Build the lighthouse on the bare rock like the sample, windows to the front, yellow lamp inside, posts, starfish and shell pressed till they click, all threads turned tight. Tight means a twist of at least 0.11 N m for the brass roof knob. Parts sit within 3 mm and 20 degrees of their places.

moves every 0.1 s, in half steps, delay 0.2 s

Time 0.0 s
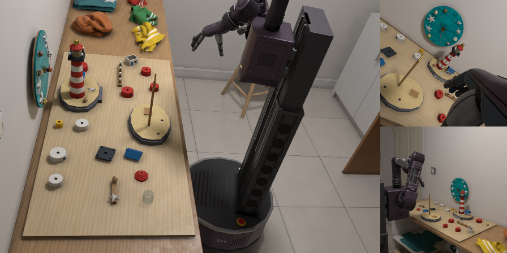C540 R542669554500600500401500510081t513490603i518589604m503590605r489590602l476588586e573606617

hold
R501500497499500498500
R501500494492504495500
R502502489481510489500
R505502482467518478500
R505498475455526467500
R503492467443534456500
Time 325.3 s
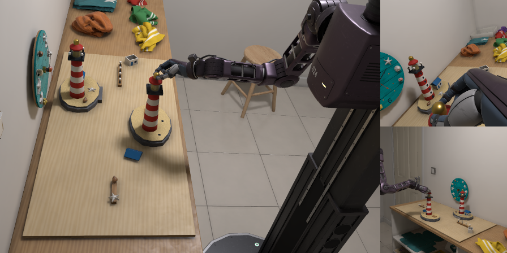C540 R501689535419553474470500595007t513525604i513552605m505537559r491534553l482534548e610671535

R501498494502538499500t502517494r500500498l501501498
R501500494500538500500
R501500494500534500500m500500498r500501498l500501498e471510452
R501500494500524500500
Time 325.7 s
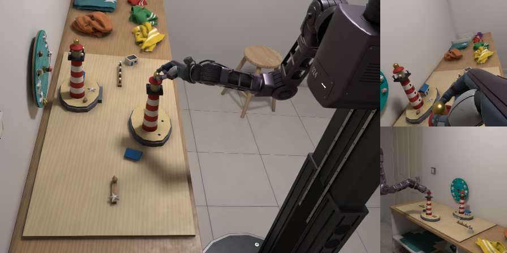C540 R501689534415553495494500600006t511526604i513552605m505537557r491534550l482534545e606676522

R501500497t503512496i502486495
Rt501504499i500495499m500500501r500499500l501500500
Rt500499500i500501500r500499501l500500501
Rt500497500i500503500
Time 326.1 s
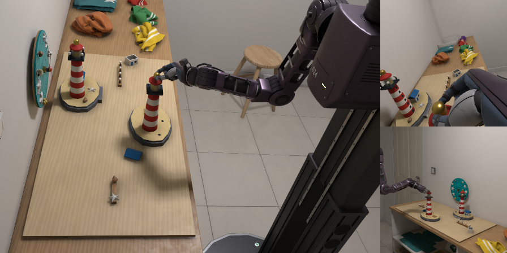C540 R501689534415553503504500600006t511526603i514553605m505537555r491534549l482535544e603676518

Rt500496500i500504500l500500501
hold
Rm500500501r500500501
Rt501498501i499502500m500499503r500500503l501499502
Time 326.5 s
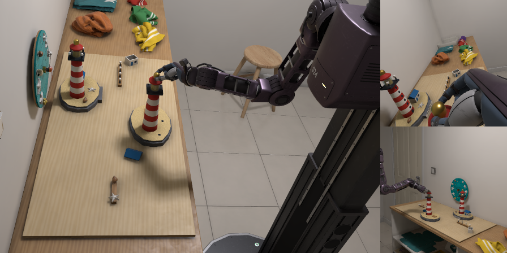C540 R501689534415553504504500600012t511522604i513557606m505537556r492534550l482535545e603677518

R501498497500498500500m500499504l500499503
R500498500500486500500t502499501m500500502r500501503l500500502
R499500503500472500500t501499500m500500502r500501503l500500501
R500500504501464502500m500500502r500500502l500500501e526482569
R502500503500462500500m500500502
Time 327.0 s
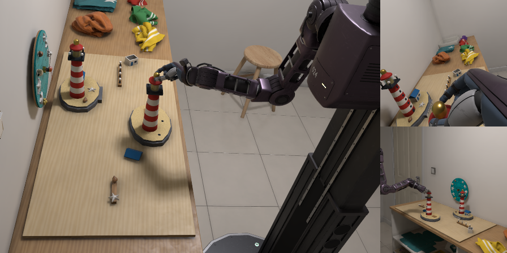C540 R501689534415553501501500600015t512520604i513559606m505536560r492534553l482534548e604676520

R501498502500462500500m500500502r500500501l500500501
R501498502500462500500
R498498501500462500500
R498498501500462500500
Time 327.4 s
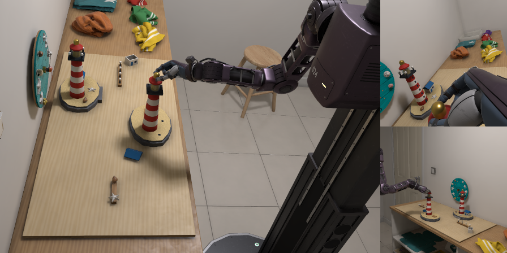C540 R501689535418553477474500596016t512519604i513559606m505536562r492534555l482534549e609671537

R498500504500462500500
R498500504500462500500l500499501e494446575
R497500502500464500500
R498500501500466500500
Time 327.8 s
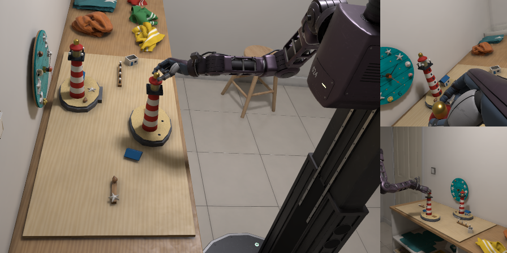C540 R501689535426553457450500586016t512519604i513559606m505536562r492534556l482534549e610662551

R500500500500476500500l501500500
hold
hold
hold
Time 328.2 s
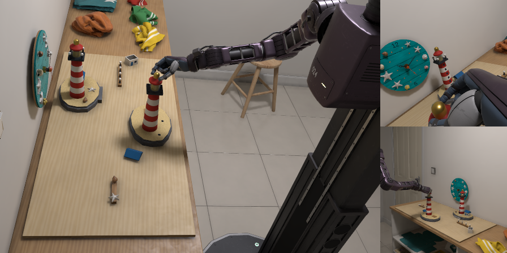C540 R501689535436552444434500575016t512519604i513559606m505536562r492534556l482533550e608655559

R501498497
Rt500505500i500494500
R502498499
Ri500493499
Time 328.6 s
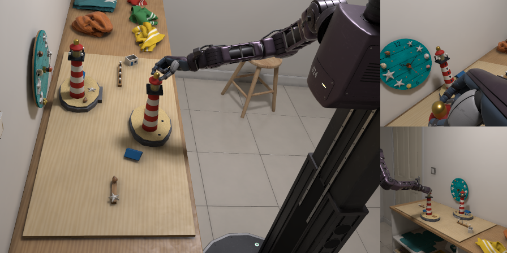C540 R501689535436553444434500575015t512520604i513559606m505536562r492534556l482533550e608655559

Rt500504500i500498499
hold
Rt501502499i501495499
Rt501508498i502488497m500500498r500500498l500500499
Rt502515495i503481494m500500497l500500498
R501498497500502500500t502517494i503480492r500500497
R501498494500514500500t502518494m500500497l501500498
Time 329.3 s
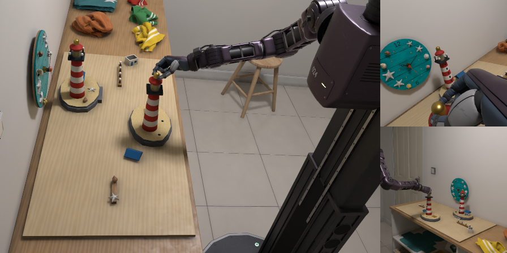C540 R501689535436553444434500575006t512525604i513553605m506536561r492534554l482533549e608655559

R503498493500528500500m500500497r500500498l501500498
R505498492500536500500r500500498e513554439
R505500492500538500500m500500497r500500498l500500498e507552434
R503500493500540500500e504550428
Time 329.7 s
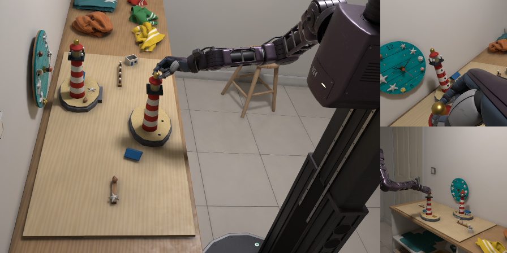C540 R501689535430553451443500582006t511526604i513553605m506536558r492534552l483533547e609659555

R504500495500538500500t505516495m500500497r500500498l500500498
R501500494502524499500
Rt504512496i503485495
Rt501504499i501495499m500500501l500500501
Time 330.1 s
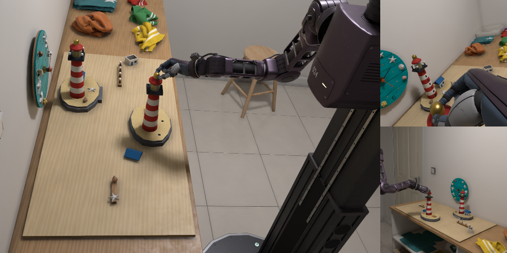C540 R502689535420553471466501594005t511527604i513553605m506536554r492534550l482533544e610669540

R497500495501502502500t500499500i500501500r500500501
Rt500497500i500503500
Rt500496500i500504500
hold
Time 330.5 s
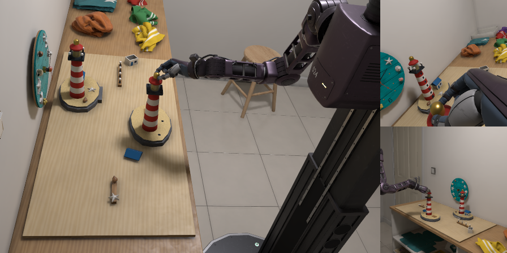C540 R502689535420553472467500594007t511525604i513555605m506536555r492534550l482533545e610670539

R499498498
R500498500t501498500m500500503r500500502l500500501
Rm500500505r500500503l500500503
Rt501498501i499501500m500500505r500500503
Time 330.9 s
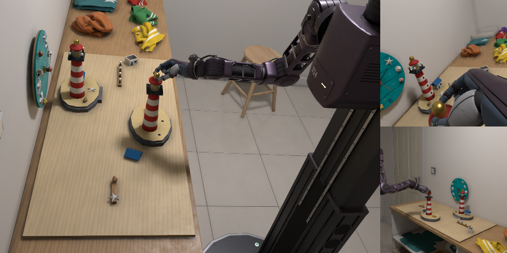C540 R501689535420553472467500594013t511522604i513558605m506536556r492534551l482533545e610670538

Ri500501500m500500504r500500503l500500503
Ri500501500
Rt501500500
Rt501500500r500500501l500500501
Rm499501501
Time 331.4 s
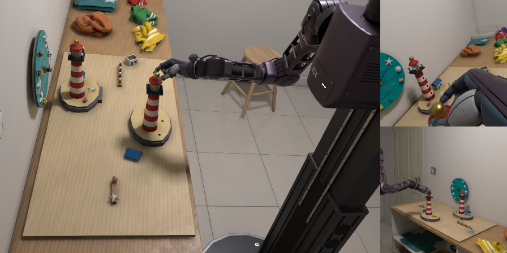C540 R501689535420553472467500594015t512520605i513559605m506536562r492534555l482533550e610670538

R499502498
Rt500505500i500495500m500500501
hold
Rt500505500i500495500
Ri500497500
Rt501505498i501494498m500500499
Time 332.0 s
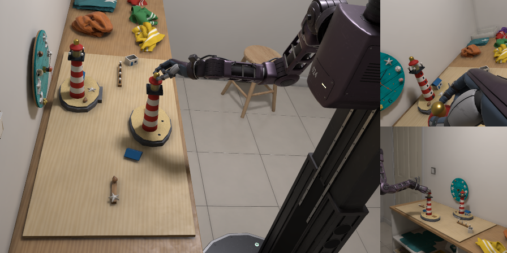C540 R501689535420553472467500594010t513524605i513555606m505536563r492534555l482533550e610670538

Rt501512496i502487496m500500497r500500498l501500498
Rt502519493i503482493
R501498497m500500497r500500497
R502498496500506500500i502483494m500500497l500500498
R501498494500520500500r500500498
R502498492500532500500m500500497r500500498l500500498
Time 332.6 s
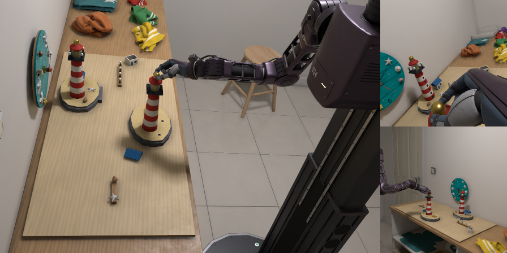C540 R501689535419553473468500595006t513526604i513553605m506536559r492534553l482533548e610670537

R502498492500538500500
R500500493500538500500i503482493m500500497r500500498l501501498
R501500494500538500500e473516436
R501500494500530500500m500500498r500500498l500500498
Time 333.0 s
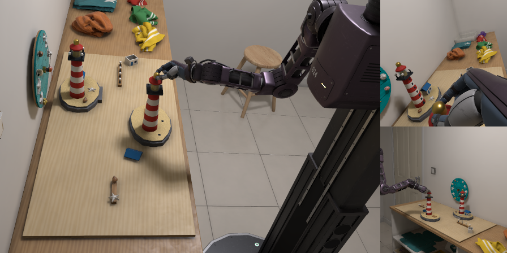C540 R501689534415553492491500600005t511527603i513553605m506537555r492533551l482533545e606676524

R501500497500516500500
Rt502508498i501490497
Rt501500500i500499500m500500501r500500501l500500501
Rt500498500i500502500
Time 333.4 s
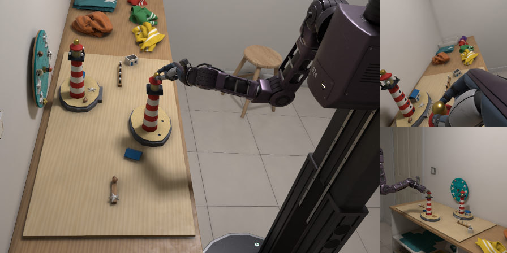C540 R501689534415553503504500600005t511527603i513553605m506537554r492533549l482533544e603677518

Rt500496500i500504500
Ri500504500
hold
Rt501498500i500502500m500500502r500500502l500500501
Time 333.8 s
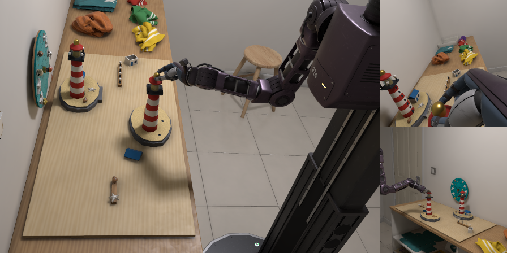C540 R501689534415553504504500600011t511523604i513556605m506537555r492533550l482534545e603677518

Rm500500505l500500503
R501498497500492500500t501498501m500500505
R500500500500480500500m500500505r500500502l500499503
R500500504500468500500t501499501m500500502
R500498504500462500500m499500502r500500502l500500501
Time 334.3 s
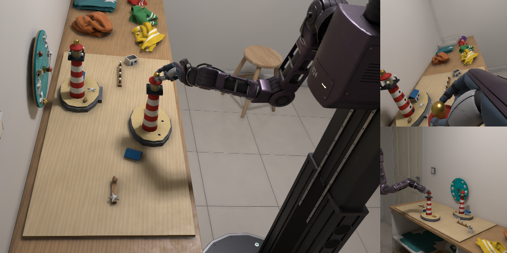C540 R501689534415553502503500600014t512521604i513559606m506536559r492533552l482533547e604677518

R502498503500462500500l500500501
R501498502500462500500r499501502e518470576
R500498500500462500500
R498498501500462500500
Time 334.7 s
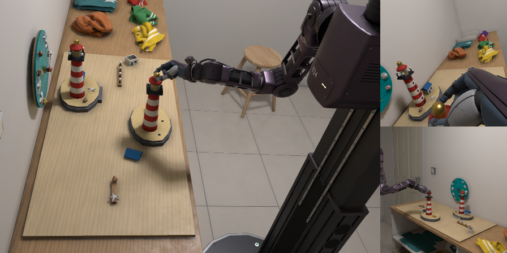C540 R501689535417553480477500597015t512520605i513559606m505536562r492533554l482533549e609672533

R499500503500462500500
R498500504500462500500
R497500502500462500500e492444576
R497500502500462500500
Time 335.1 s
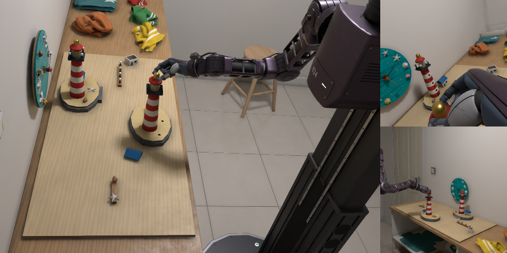C540 R501689535424553462456500590015t512520605i513559606m505536562r491534555l482533550e611667544

R498500501500470500500
hold
hold
hold
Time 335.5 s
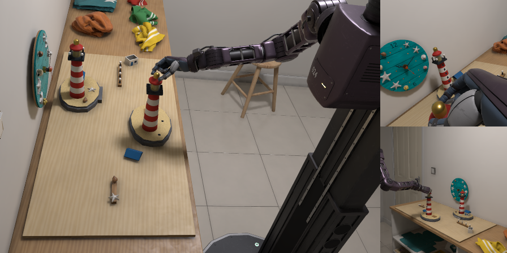C540 R501689535436553444434500575015t512520605i513559606m505536562r491534555l482533550e608655558

R502498499
R503498501t500506500i500494500
hold
Rt500506500i500494500
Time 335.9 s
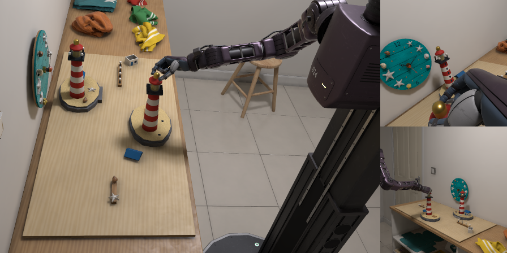C540 R501689535436553444434500575015t512520605i513559606m505536562r491534555l482533550e609655558

Rt500503499i500496499
Rt501509497i501490497m500500499r500500499l501500499
Rt502516494i503483494m500500497r500500497l501500498
R501500497500502500500t502518493i503481492
R502500496500514500500t502518494i503480493m500500497l501500498
R503498493500528500500m500500497r500500498l501500498
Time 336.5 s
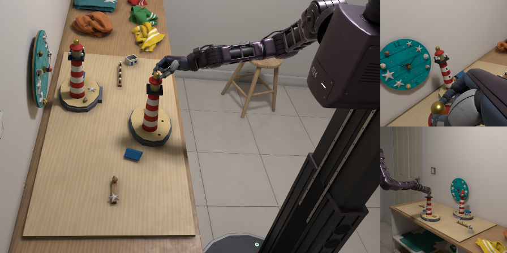C540 R501689535436553444434500575006t513526604i513553605m505536560r491534553l482533548e609655558

R505498492500536500500i503481493r500500498e512552437
R505500492502538499500m500500497r500500498l500500498
R503500493502538499500
R504500495500536500500t505517494m500500498r500500498l500500498
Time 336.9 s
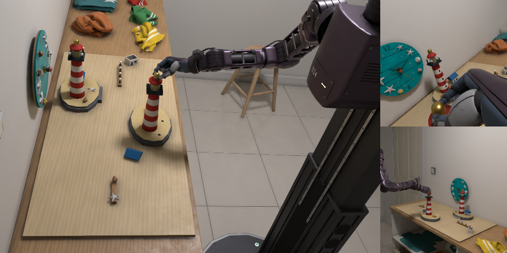C540 R501689535427553456448500586005t511527604i513554606m505536557r492534551l483533546e611664548

R501500494500524500500
Rt503513496i503486495m500500499
Rt501504499i501495499r500500501l500500501
R497500495501500502500t500499500i500501500m500500501
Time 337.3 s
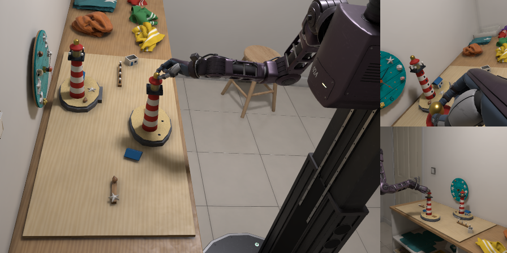C540 R502689535420553471466501594004t512527604i513552605m505536555r492534549l482533544e611670538

Rt500497500i499503500
Rt500495500i499505500
Rt501493500i500505499m500500503r500500502l500500501
R499500498t501495500m500500504r500500503l500500503
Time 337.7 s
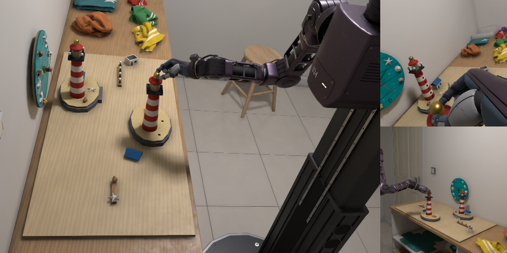C540 R502689535420553472467500594008t511525604i513555606m505536555r492534550l482533545e611670537

Ri500501500m500500504r500500503
Rt501500500m500500504r500501503l500500503
Rm500500502r500500502
Rm500500502
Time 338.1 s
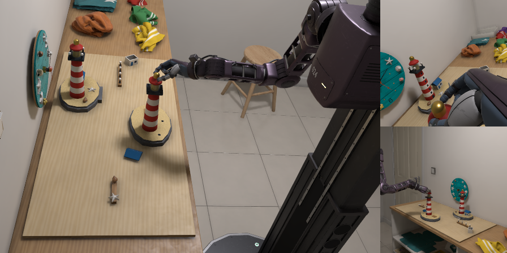C540 R501689535420553472467500594016t512519604i513560605m505536559r492533553l482533548e611671537

Rr500500501l501500501
hold
Rm500501501
R502494499
R504488500
R507478500
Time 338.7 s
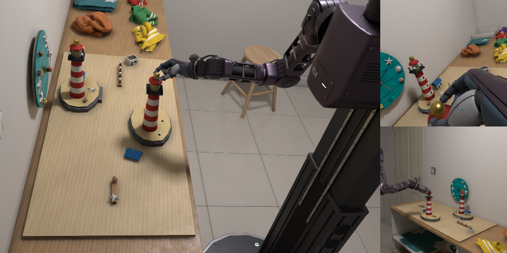C540 R501689535420553472467500594016t513520604i513560606m505536562r492534555l482533550e611670537

R511468502
R513464501
R510470501
R507482500e501492516
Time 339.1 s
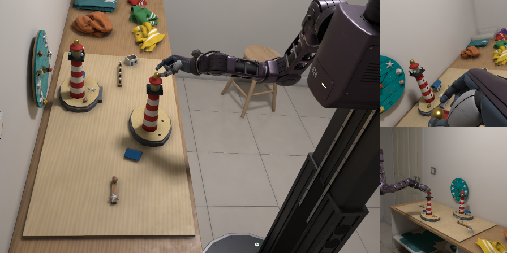C540 R503683535420553472467500594016t513520604i513560606m505537562r492534555l482533550e612669540

R502492499e500494512
hold
hold
hold
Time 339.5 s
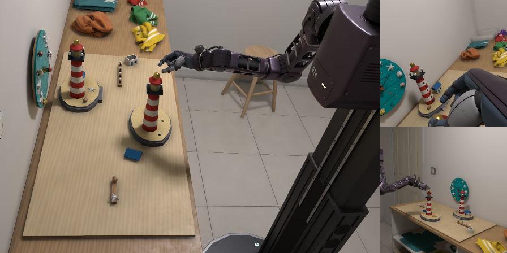C540 R504681536420553472467500594016t513520604i513560606m505537562r492534555l482533550e612668542

hold
Rt500497501i500504501m500500504
Rt500488502i501514501m499504519
Rt500478501i503521500m498524537
Rt500475498i506523498m499544537
Rt500481498i505516498m500546522
